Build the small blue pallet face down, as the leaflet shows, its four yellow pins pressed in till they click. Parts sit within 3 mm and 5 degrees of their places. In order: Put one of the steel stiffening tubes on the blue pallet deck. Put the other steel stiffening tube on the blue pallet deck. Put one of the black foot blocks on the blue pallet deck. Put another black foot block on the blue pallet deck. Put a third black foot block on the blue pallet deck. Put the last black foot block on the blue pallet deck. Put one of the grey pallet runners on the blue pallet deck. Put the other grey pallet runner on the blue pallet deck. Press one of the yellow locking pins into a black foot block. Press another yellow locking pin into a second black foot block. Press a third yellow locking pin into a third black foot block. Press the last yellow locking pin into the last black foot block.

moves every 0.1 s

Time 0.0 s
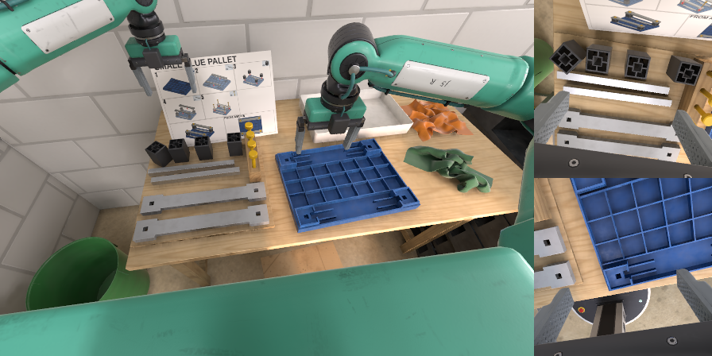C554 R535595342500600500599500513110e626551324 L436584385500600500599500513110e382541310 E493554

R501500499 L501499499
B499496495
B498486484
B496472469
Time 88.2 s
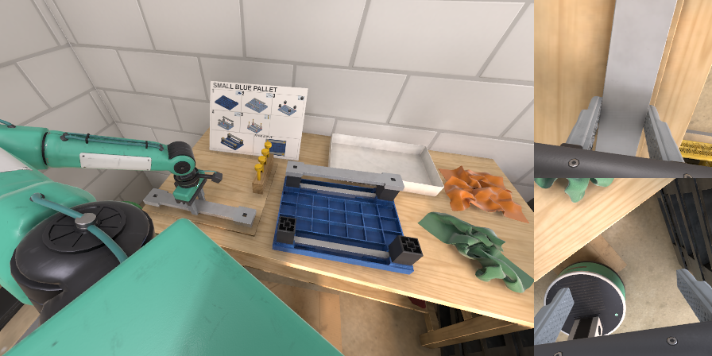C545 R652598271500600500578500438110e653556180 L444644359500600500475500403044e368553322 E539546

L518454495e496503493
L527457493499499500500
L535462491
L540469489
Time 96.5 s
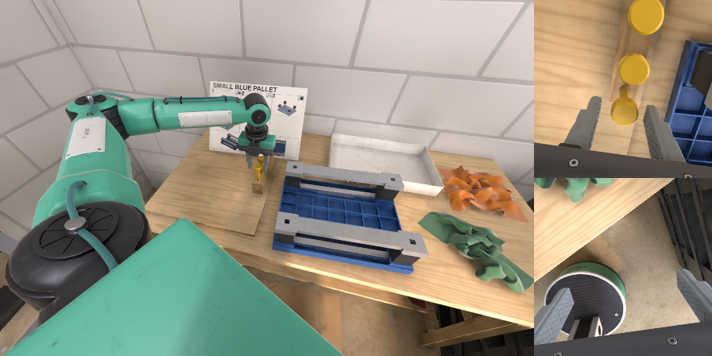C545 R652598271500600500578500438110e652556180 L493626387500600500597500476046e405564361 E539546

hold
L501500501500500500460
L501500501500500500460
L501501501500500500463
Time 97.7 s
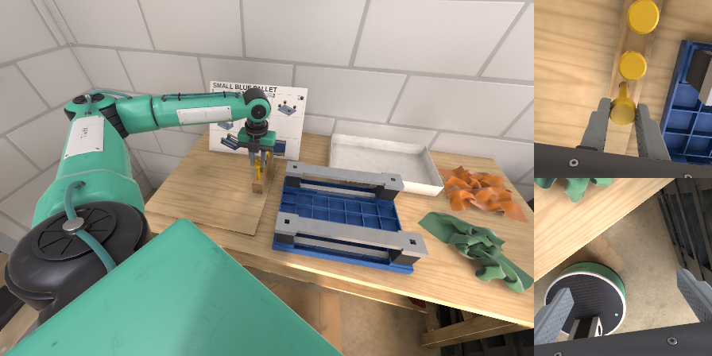C545 R652598271500600500578500438110e652556180 L493620387500600500597500476026e405563360 E539546

L501468500
L503467501
L508468500e507489505
L518468499
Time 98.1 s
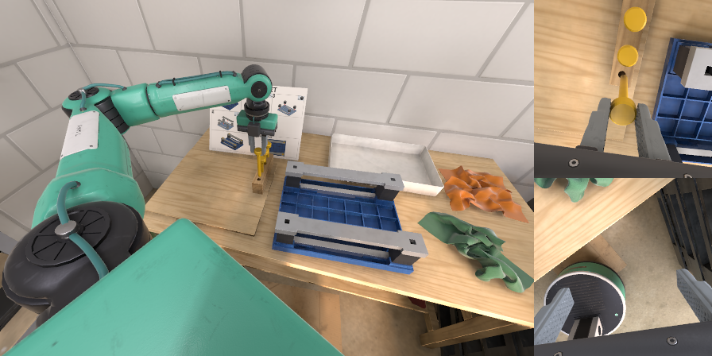C545 R652598271500600500578500438110e652556180 L495606387500600500597500476026e406560362 E539546

L529470498
L539476497
L547481496
L550486495
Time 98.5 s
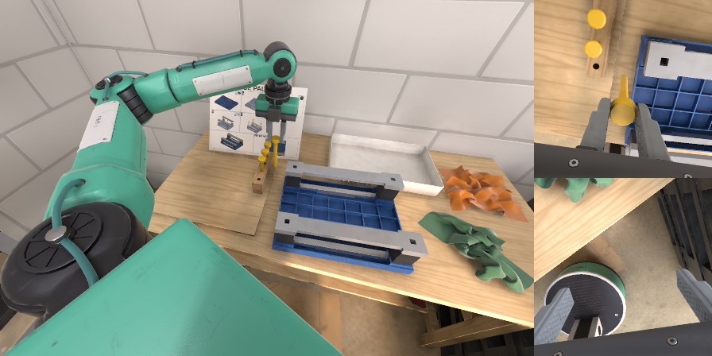C545 R652598271500600500578500438110e652556180 L510594385500600500597500476026e421557369 E539546

L551491494
L552495494e548493511
L552497495
L553499495
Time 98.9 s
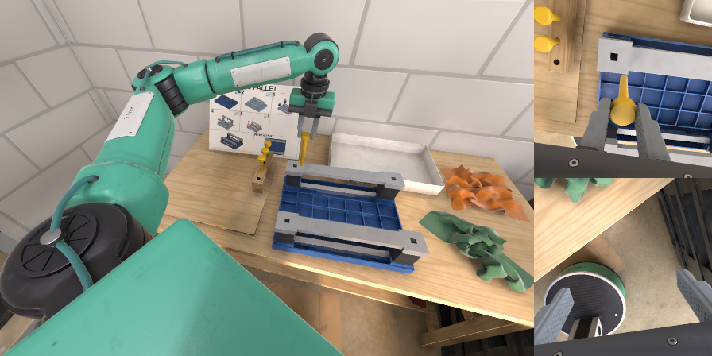C545 R652597271500600500578500438110e652556180 L533589382499600500597501476026e442553374 E539546

L553500495
L552502495
L552502495
L552502495e550496495
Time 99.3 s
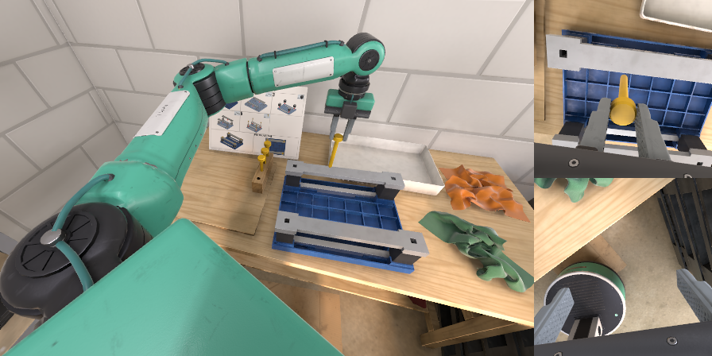C545 R652597271500600500578500438110e652556180 L556589379499600500597500476026e465553374 E539546

L552501496e550495492
L552502496e550496489
L552504495e551496485
L552504496
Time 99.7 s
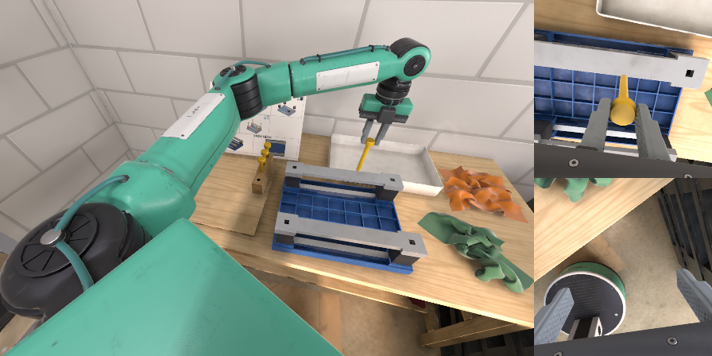C545 R652598271500600500578500438110e652556180 L578591377499600499597501476026e488551370 E539546

L552505496
L552506496
L549509496
L538509497
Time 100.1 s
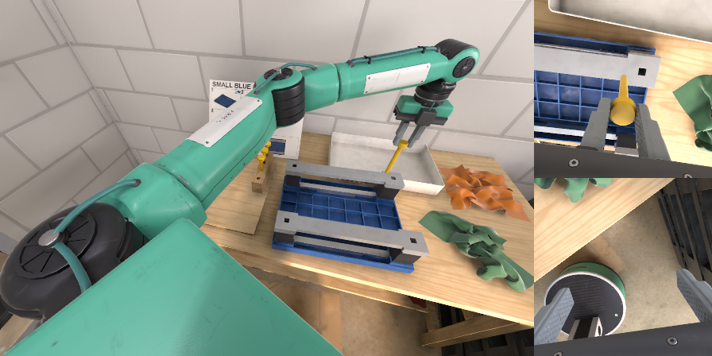C545 R652597271500600500578500438110e652556180 L600592374499600499597501476026e510550358 E539546

L525508499
L511505501
L503503502
hold
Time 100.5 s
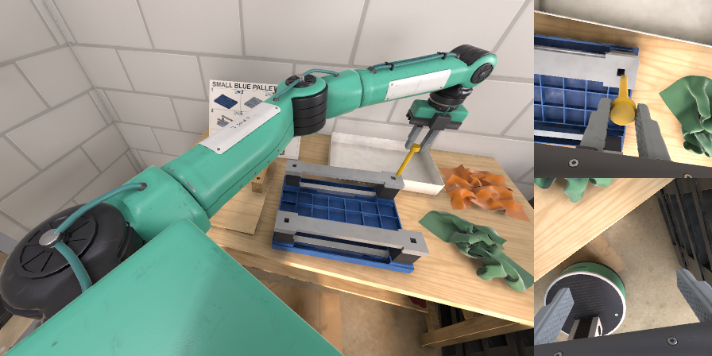C545 R652597271500600500578500438110e652556180 L608594374500600500597500476026e518551353 E539546

hold
hold
hold
L498501502
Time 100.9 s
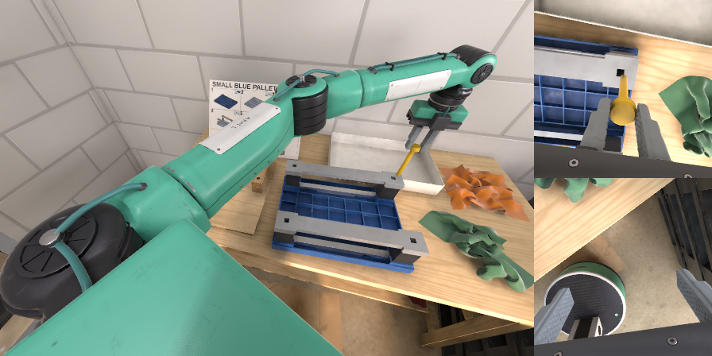C545 R652597271500600500578500438110e652556180 L608594374500600500597500476026e518551353 E539546

hold
hold
hold
L498507502501500501500
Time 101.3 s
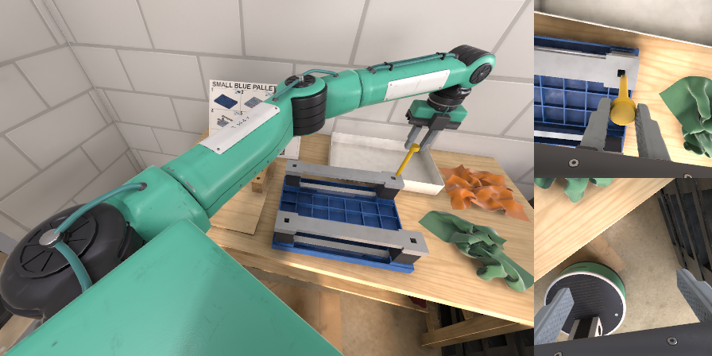C545 R652597271500600500578500438110e652556180 L607594374500600500597500476026e518551353 E539546

L496512503502500501500
L497514503
L499514501
L500520500
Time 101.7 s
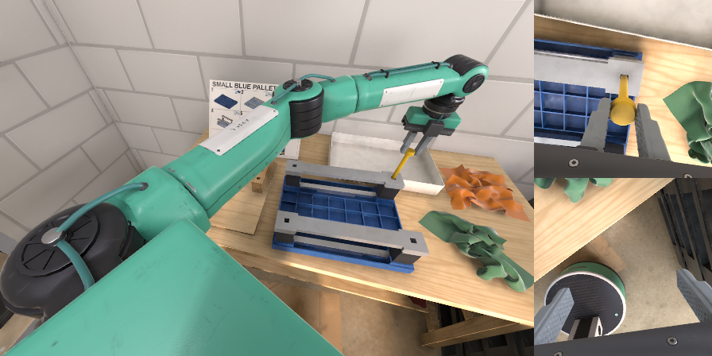C545 R652597271500600500578500438110e652556180 L606599374499600502597501476026e517554354 E539546

L500527501
L499532502
L499534501
L499532501
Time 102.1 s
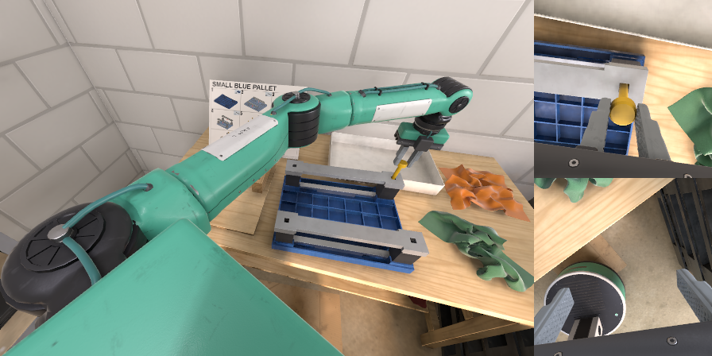C545 R652597271500600500578500438110e652556180 L606612374499600502597501476026e516561355 E539546

L499530501e501511500
L500524501
L500519501
L499516501
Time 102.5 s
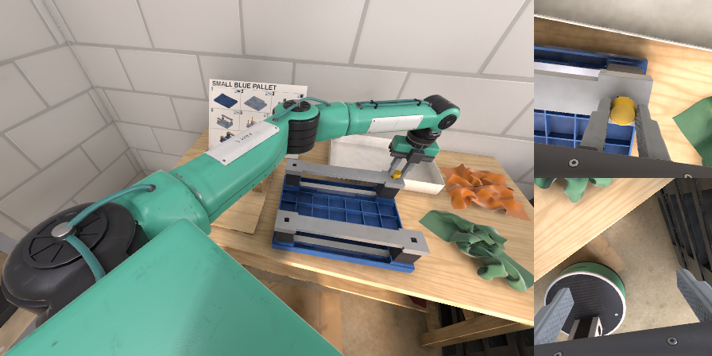C545 R652596271500600500578500438110e652555180 L606622374499600502597501476026e516565354 E539546

L499514501
L499512501
L499515501
hold
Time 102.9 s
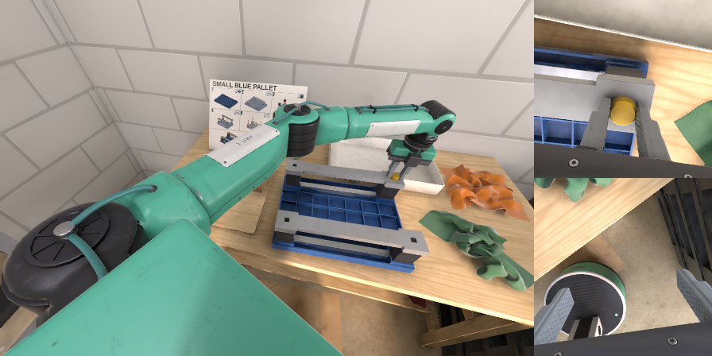C545 R652596271500600500578500438110e652556181 L607624375500600502597501476027e516567355 E539546

hold
hold
L499510501
L499505501
L499502501
